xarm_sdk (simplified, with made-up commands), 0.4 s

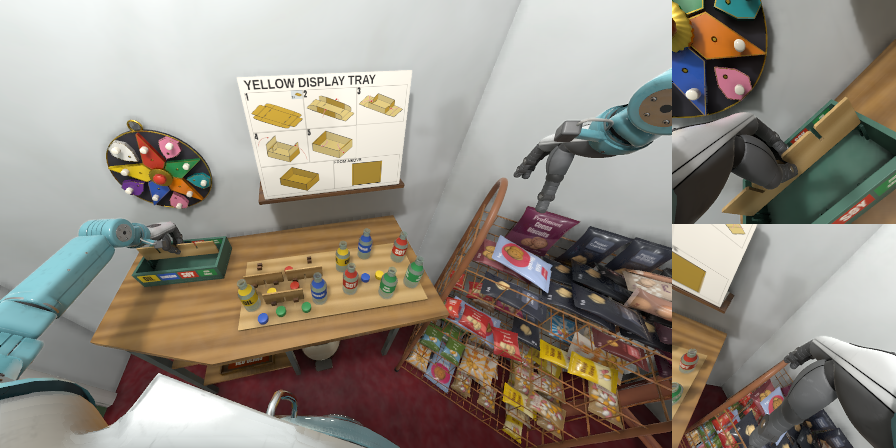R 565 -253 395, 0 0 -100, 100 0 0, 96, tips 15 -12 123, 21 106 124, 4 106 125. L 420 630 94, 4 0 -100, -93 -37 -4, 0, tips 15 -38 124, 21 -53 125, 4 -53 125. Base. Camera 110 22 652, 69 19 -70, 26 -96 0
right.set_servo_cartesian([564.8, -253.4, 394.6, -180.0, 0.0, 90.0])
right.set_gripper_position(850)
right.move_thumb(15.0, -12.0, 123.1)
right.move_index(21.2, 105.6, 124.3)
right.move_middle(4.0, 106.3, 125.3)
left.set_servo_cartesian([420.3, 630.3, 94.5, -177.7, -1.1, -68.5])
left.set_gripper_position(1)
left.move_thumb(15.2, -38.1, 123.5)
left.move_index(20.7, -53.0, 125.0)
left.move_middle(4.5, -53.3, 125.2)
base.move(0.0, 0.0, 0.0)

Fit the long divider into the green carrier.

left.set_servo_cartesian([420.3, 630.3, 86.4, -177.8, -1.1, -68.3])
left.set_gripper_position(2)
left.move_thumb(16.3, -46.4, 120.7)
left.move_index(20.8, -47.5, 123.0)
left.move_middle(4.4, -49.4, 123.4)
base.move(0.0, -0.1, 0.0)
